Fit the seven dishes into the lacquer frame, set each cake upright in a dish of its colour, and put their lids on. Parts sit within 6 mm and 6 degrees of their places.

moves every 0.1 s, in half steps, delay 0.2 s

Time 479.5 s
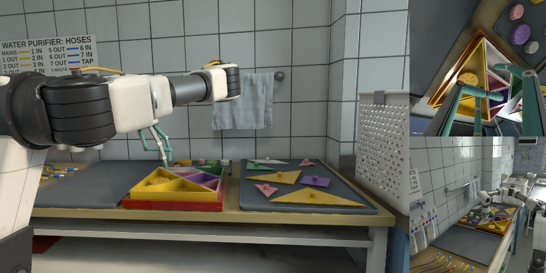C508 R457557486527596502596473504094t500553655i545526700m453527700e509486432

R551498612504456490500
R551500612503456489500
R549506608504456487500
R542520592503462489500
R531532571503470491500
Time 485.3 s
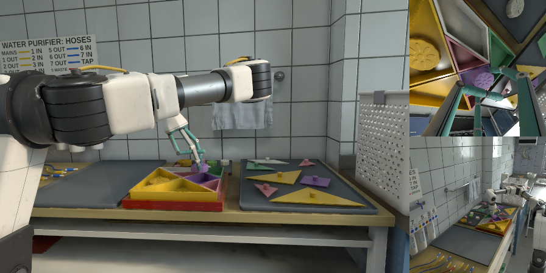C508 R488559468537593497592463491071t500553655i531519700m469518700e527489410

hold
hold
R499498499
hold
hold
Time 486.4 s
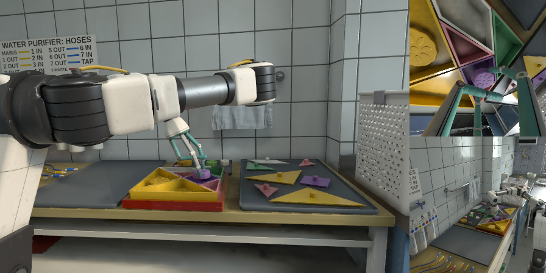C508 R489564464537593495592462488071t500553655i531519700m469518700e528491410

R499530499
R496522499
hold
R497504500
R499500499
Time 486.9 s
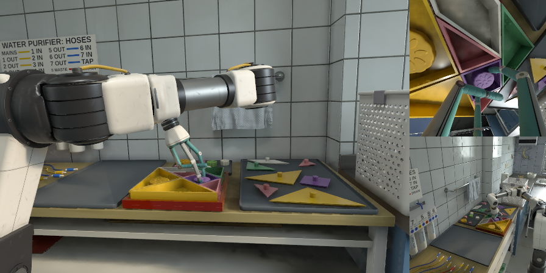C508 R489570464537593495592462488071t500553655i531519700m469518700e528492410

hold
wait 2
Ri506504500m494503500
Ri507504500m494504500
Ri508504501m493504501
Ri505502500m498501500
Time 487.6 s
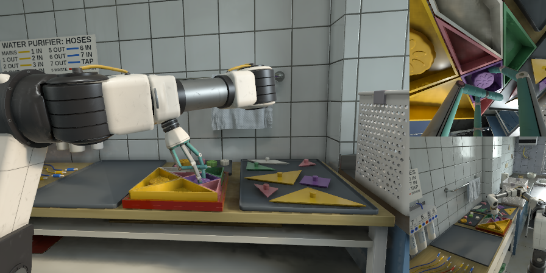C508 R489571464537593495592462488075t500553655i533521700m466519700e528493410

Ri501500500
Rm501499499
Ri499499499
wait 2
R497488497
R497474497
R497452500
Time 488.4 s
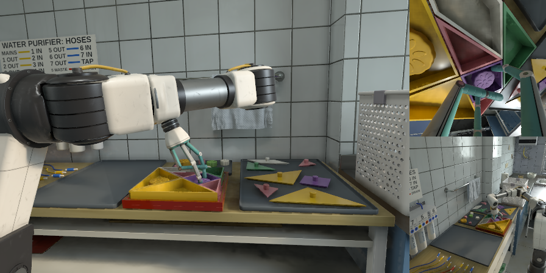C508 R489571464537593495592462488080t500553655i538523699m463521700e528493410

R499432507501498501500
R504430534500484503500
R510440568500468506500
R516460601499454507500
R520478621499446507500
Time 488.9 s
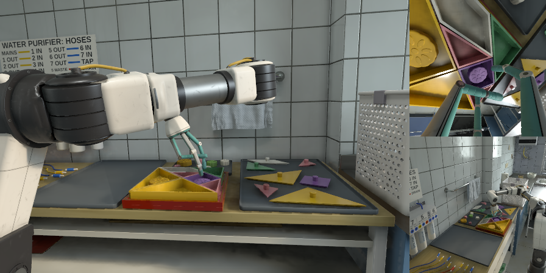C508 R489559469536593498593464495081t500553655i538523699m463521700e528489410

R520490630500442506500
R520494633502438504500e478500532
R521496634503438503500e475500535
R521496634504438501500e474498533
R521496634504438498500e473504535
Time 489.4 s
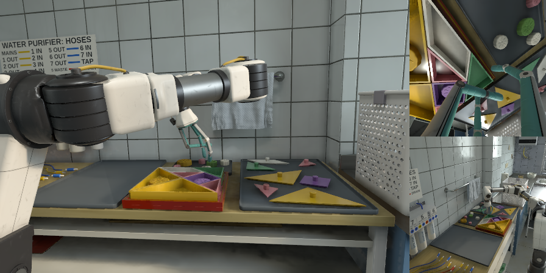C508 R494557497530595510589469533081t500553655i538523699m463521699e523488416

R521496634506436497500
R523502632507436496500
R521504634508438494500
R518514617508446494500
R514526596507454493500
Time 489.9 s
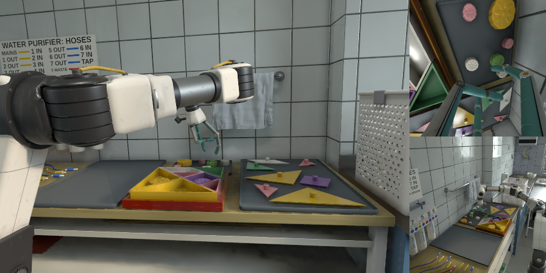C508 R499557527523594524565467568081t500553655i538523699m463521699e516489426

R509538563506470494500
R502542532
R499528510504494498500
R499514499
R500504497
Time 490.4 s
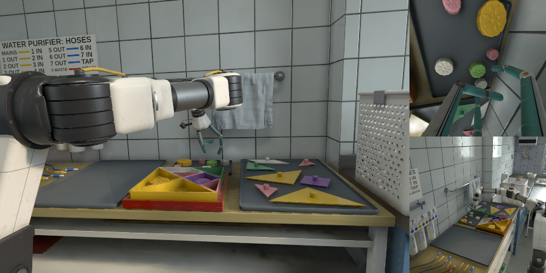C508 R501565541520593532548463579081t500553655i538523699m463521699e511494431

hold
hold
hold
R497496497
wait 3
R497496497
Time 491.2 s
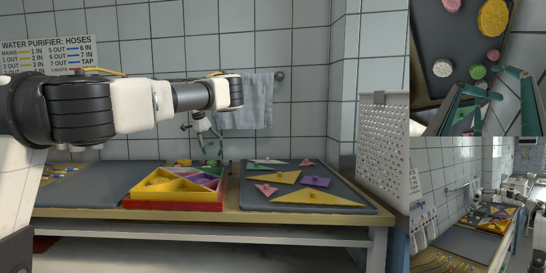C508 R502565541520593532548462579081t500553655i538523699m463521699e511494431

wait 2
R497504497
R497514497
R497530497
R497542497
R497542497
R497532497
R497518497
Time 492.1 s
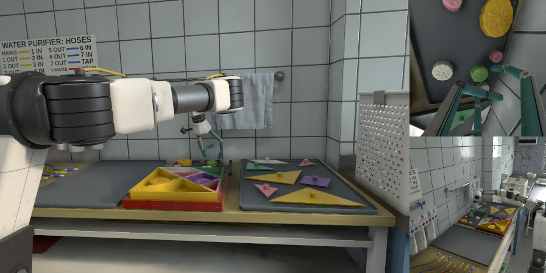C508 R502571541520593532548462579081t500553655i538523699m463521699e511497431

hold
hold
hold
hold
Ri495497500m506497500
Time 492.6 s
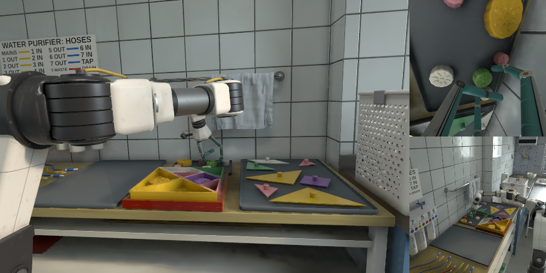C508 R502575541520593532548462579081t500553655i538523699m463521699e512498431

hold
Ri495497500m506497500
Ri495497500m505497500
Ri495497500m505497500
Ri495497500m505497500
Ri496497501m505498500
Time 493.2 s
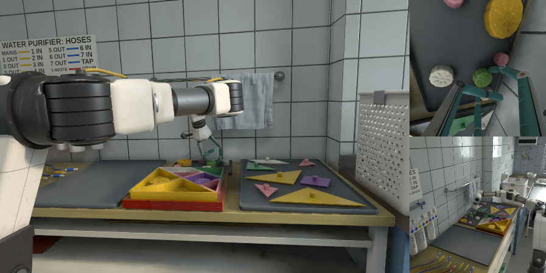C508 R502575541520593532548462579068t500553655i530518699m472516700e512498431

Ri495497500m506497499
Ri494497500m507497499
Ri492496498m508497498
Ri492497499m508499499
Ri492498499m508500499
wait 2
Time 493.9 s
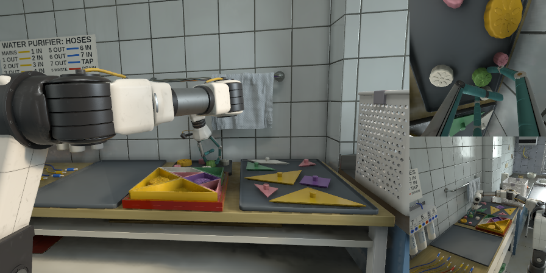C508 R502574541520593532548462579064t500553655i528516700m475514700e512498431

hold
hold
R499500499
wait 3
R499490499
R499480499
R499458499
R497438494
R495424479499504501500
R496424460499508501500
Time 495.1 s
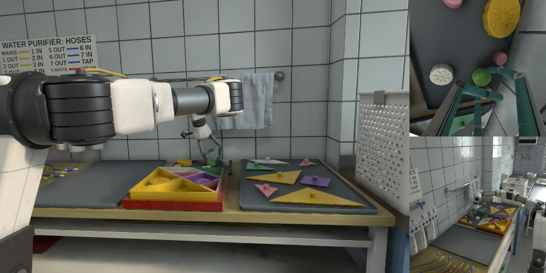C508 R502571541520593532548462579063t500553655i528515700m475515700e512496431

R497438431499514501500
R496458402499518499500
R496478383499522499500e555484436
R496488374497524500500e555484431
R496496371499524501500
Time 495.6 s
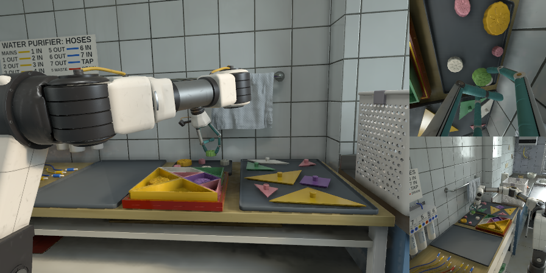C508 R501559528522593530555463575063t500553655i528515700m475515700e520490422

R494498370499524501500
R494498370500526500500
R494498373499526499500
R495498384499522499500
R496500400497520500500
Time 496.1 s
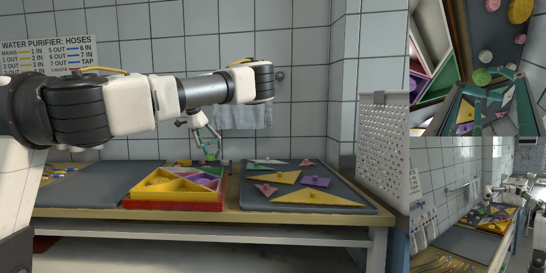C508 R501558501527593526567462564063t500553655i528515700m475515700e530489406

R497506425497514500500
R497512451497510500500
R497510472
R498506487
R497500494500502500500
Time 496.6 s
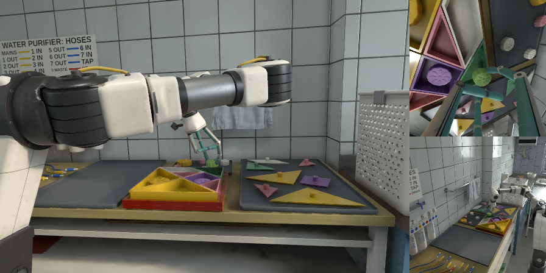C508 R500560484530593522574463556063t500553655i528515700m475515700e534491398

hold
hold
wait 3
R499504499
R499512499
R499522499501498499500
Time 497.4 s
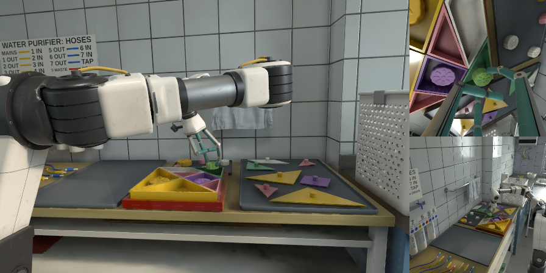C508 R500560483530593522575463555063t500553655i528515700m475515700e534491398

R497530497
R497534497
R497536497
R497530500
R499522499
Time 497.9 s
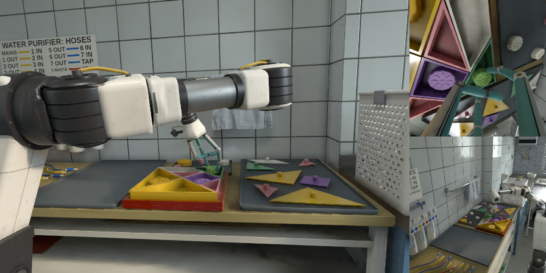C508 R500566483530593523574462556063t500553655i528515700m475515700e534493398

R497512497
hold
hold
hold
Ri505503500m495503500
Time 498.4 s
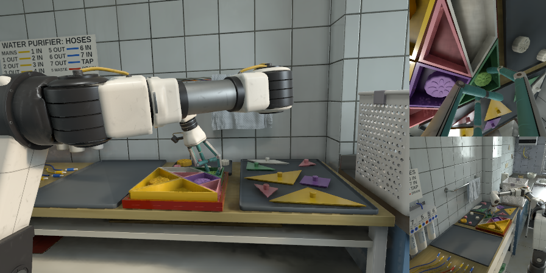C508 R500571483530593523574462556063t500553655i528515700m475515700e534494398

Ri506503500
Ri506503500m495503500
Ri502502500
Ri500501500
hold
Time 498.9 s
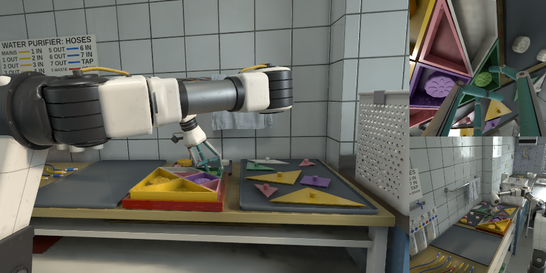C508 R500571483530593523574462556072t500553655i533519700m469518700e534495398

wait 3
R497488500
R497478500
R497456500e501486496
R497440503e498478496
R492434526497500503500e492472514
R489438555496500504500e477476542
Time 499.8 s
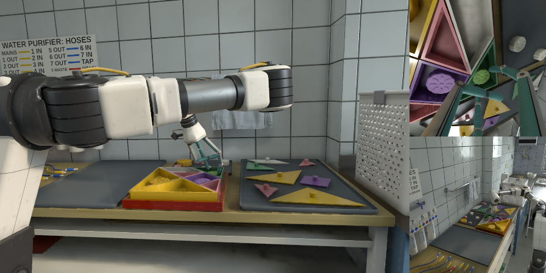C508 R500565483530593523574462555072t500553655i533519700m469518700e534492398

R482460588493498507500e462484569
R479476615492496509500
R476488624492496512500
R476498621492496512500
R478512609493496510500
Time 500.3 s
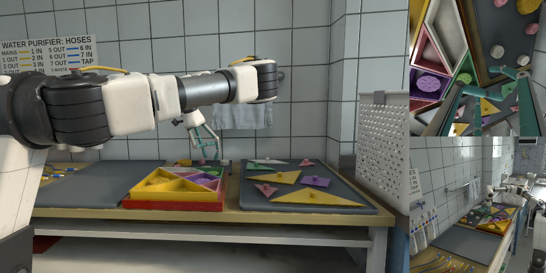C508 R497557501525595518575469558072t500553655i533519700m469518700e526488412

R482526591496498507500
R487534557499498504500
R494534527
R497524509
hold
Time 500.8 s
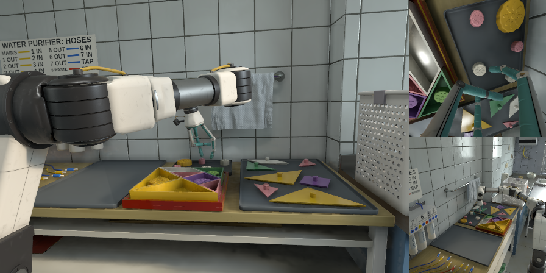C508 R494563519519597514576476561072t500553655i533519700m469518700e516491426

R499502499
hold
hold
hold
R497506497
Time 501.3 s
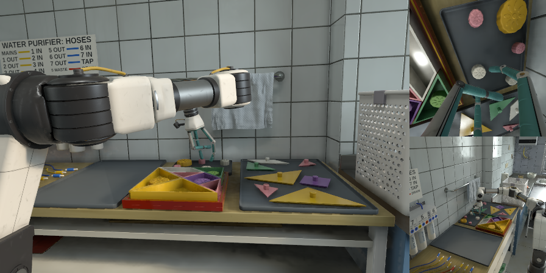C508 R494565519519597515576476561072t500553655i533519700m469518700e516492426

R497516497
R497532497
R497542497
R497542497
R497534497
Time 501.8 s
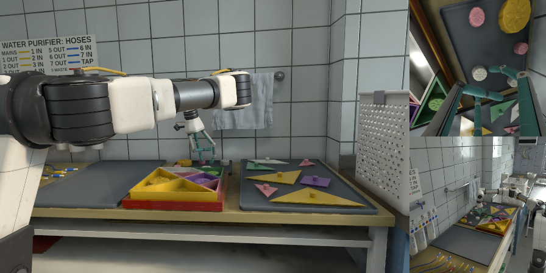C508 R494569519519597515576476561072t500553655i533519700m469518700e516494426

hold
R499508499
hold
hold
hold
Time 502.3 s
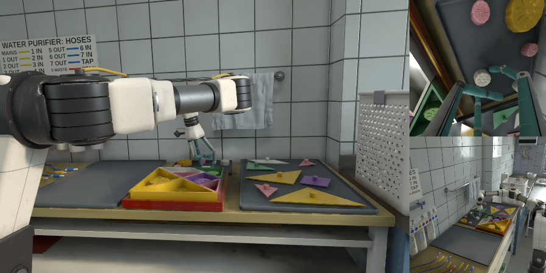C508 R494574519519597515576476561072t500553655i533519700m469518700e516496426

hold
R497496497
Ri494496500m505497500
hold
Ri494496500m505497500
Ri494497500m504497500
Ri494497499
Ri492497498m506497499
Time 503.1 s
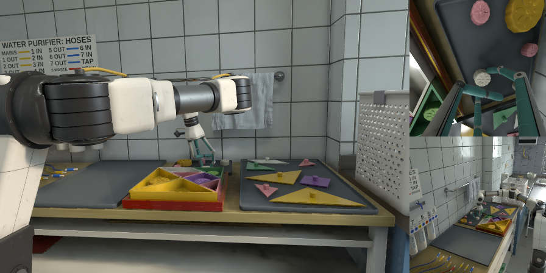C508 R494574519519597515576476561063t500553655i527515700m474515700e516496426

Ri492497498m508497498
Ri491498498m509498498
Ri491500498m509499498
Rm509500498
Ri491501499m510501499
hold
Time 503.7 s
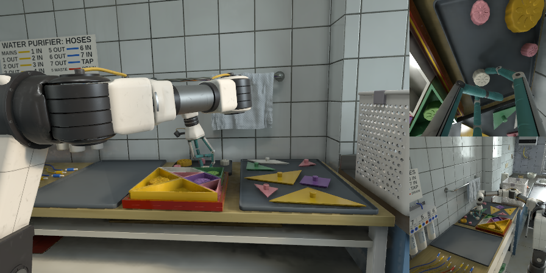C508 R494574519519597515576476561060t500553655i524513700m475513700e516496426

hold
R499488499
R499474499
R497452497
R494432494
